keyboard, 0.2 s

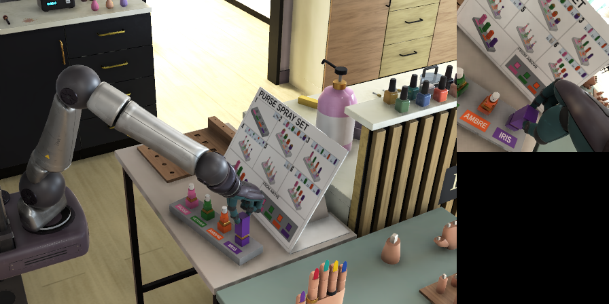R 41 921 1215, 1 100 2, 75 -2 66, 10, tips 15 30 124, 15 65 125, 7 45 62, -10 42 56, -22 42 51. Base. Camera 1033, 0 51 86, 100 -1 0

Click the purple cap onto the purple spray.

> f8 s1 x10
